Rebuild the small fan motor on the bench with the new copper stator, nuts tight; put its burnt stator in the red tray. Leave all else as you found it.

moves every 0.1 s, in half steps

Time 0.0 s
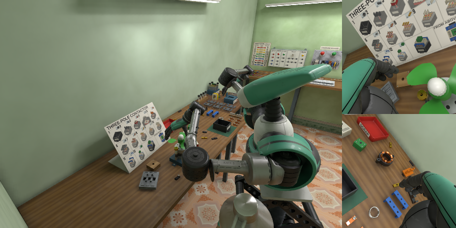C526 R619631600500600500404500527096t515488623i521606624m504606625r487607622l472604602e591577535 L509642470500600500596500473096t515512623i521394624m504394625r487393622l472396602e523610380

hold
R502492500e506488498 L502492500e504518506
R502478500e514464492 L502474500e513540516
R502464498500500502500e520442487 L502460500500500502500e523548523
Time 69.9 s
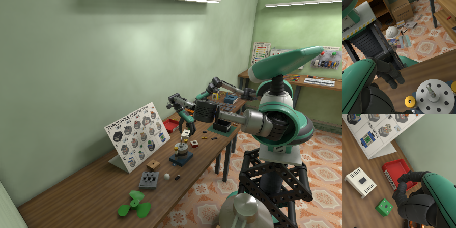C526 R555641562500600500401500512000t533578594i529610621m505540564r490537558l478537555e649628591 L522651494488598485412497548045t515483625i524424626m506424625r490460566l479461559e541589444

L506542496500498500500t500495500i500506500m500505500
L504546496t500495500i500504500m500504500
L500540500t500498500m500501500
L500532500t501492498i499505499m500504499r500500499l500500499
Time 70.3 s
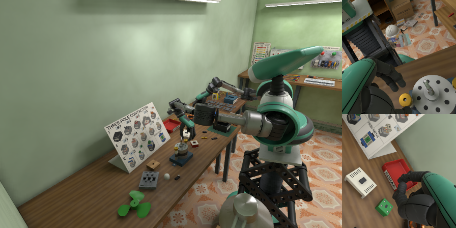C526 R555641562500600500401500512000t533578594i529610621m505540564r490537558l478537555e649628591 L523659493488598485412497547033t515478625i524430626m506429625r490460566l479461559e540594443

L500520500t500498500i499501500m500501500r499500500l501500500
Li500499500
L500502500t499502501r500500501l500500501
hold
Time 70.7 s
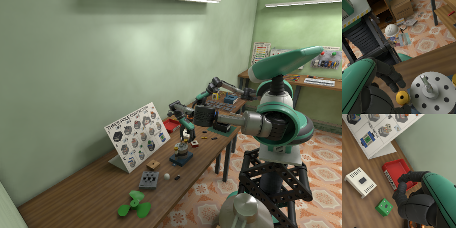C526 R555641562500600500401500512000t533578594i529610621m505540564r490537558l478537555e649628591 L523663494488598485412497547030t515476625i524431625m506430625r490460566l479461560e540595444

hold
Lt500494500i500505500m500505500
hold
Lt500494500i500505500m500505500
Lt500499499i500505500m500505500
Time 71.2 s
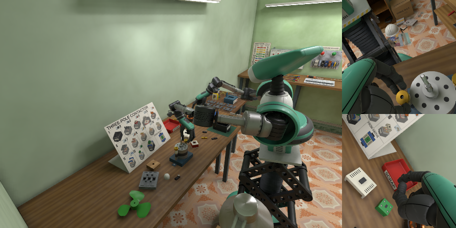C526 R555641562500600500401500512000t533578594i529610621m505540564r490537558l478537555e649628591 L523663494488598485412497547022t515472625i524435625m506435625r490460566l479461560e540595444

Li500505500m500505500
Li500506500m500505500
Lt500497500i500501500m500501500
Lt501489498i499503499m500503498r500500499l500500499
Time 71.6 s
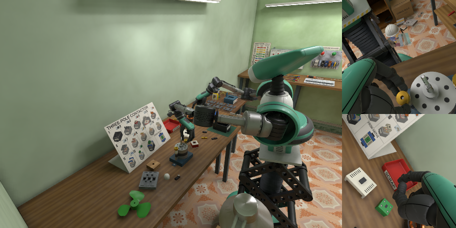C526 R555641562500600500401500512000t533578594i529610621m505540564r490537558l478537555e649628591 L523663494488598485412497547020t515473625i524439626m506439626r490460566l479461560e540595444

Lt502481495i498506497m500506497r500500497l501500497
Lt502478493i498509497m500509496
L502498500504476504500r500500497l501499497e497492484
L502498500508434510500i499510497m500510496r500500497l501499497
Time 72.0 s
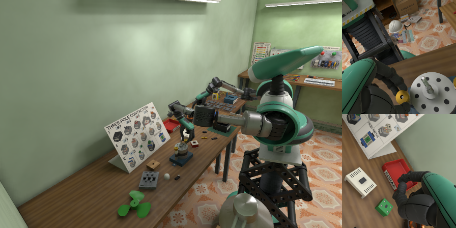C526 R555641562500600500401500512000t533578594i529610621m505540564r490537558l478537555e650628591 L523663494488598485407494536017t515471624i524439626m506439625r490460563l479461556e540595443

L502498498512402514500r500500497e487490420
L502498498515388516500m499510496r500500497l500500498
L500498498515386518500e496484390
L500498500515388518500t505479493i498507497r500499497l500500498
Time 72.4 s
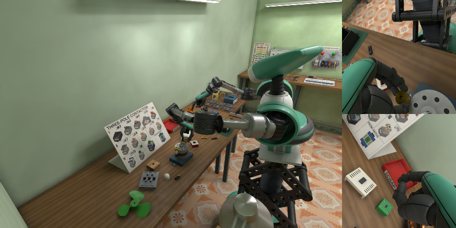C526 R555641562500600500401500512000t533578594i529610621m505540564r490537558l478537555e650628591 L523663494488598484406484469016t512471624i524441625m506439625r490460560l479460554e538593425

L500498498515388518500e514474393
L500498498517388517500
L500498498515394518500t506479493r499499498l500499499e523466419
L500498498513404516500
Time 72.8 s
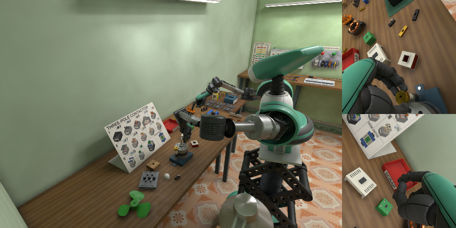C526 R555641562500600500401500512000t533578594i529610621m505540564r490537558l478537555e650628591 L523663494488598485466482408016t513470624i524440625m506439625r490459557l479460552e541587406

L500500496510412514500
L500500496510420514500i498509497r500498499l500499499
L502500496508424514500e510484488
L504502498508424512500e500518488
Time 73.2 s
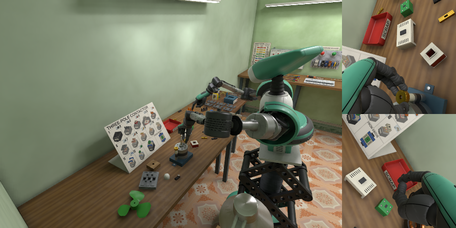C526 R555641562500600500401500512000t533578594i529610621m505540564r490537558l478537555e649628591 L523663494489598485524488404016t514469624i524440625m506438626r490457556l478458551e545581400

Re502500500 L502502498508416514500t506481494m500512494e492548492
L502502498511406516500e484560507
L502502498513396518500
L502500498513390518500
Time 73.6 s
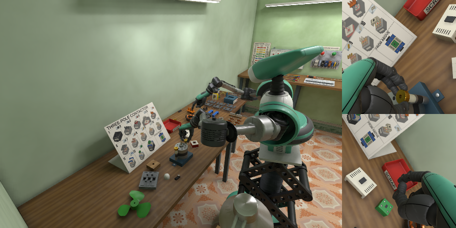C526 R555641562500600500401500512000t533578594i529610621m505540564r490537558l478537555e650628591 L523663494489598486580500440015t514468624i525439625m506438626r490457556l478458551e542591401

L502500500511388518500
L502502500511388518500e480506613
L502502500511386520500
L502500498511386520500i497512497e496502612
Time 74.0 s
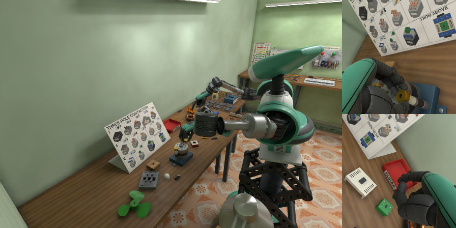C526 R555641562500600500401500512000t533578594i529610621m505540564r490537558l478537555e650628591 L523663494489598487598513517015t516468624i525439625m506438626r490457556l478458551e538593421

L502502498511388518500e508476614
L500500498511388518500e520454611
L500500498511386518500t502484495i497513495e530452605
L500500498511386518500e529470585
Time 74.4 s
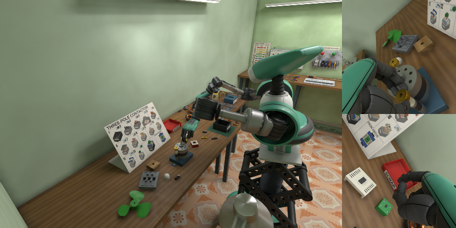C526 R555641562500600500401500512000t533578594i529610621m505540564r490537558l478537555e649628591 L523663494488598486553518583015t517468624i525439626m506439625r490457556l478458551e541586443

L500500498508414512500
L502500498504460506500
L502498498500490502500
hold
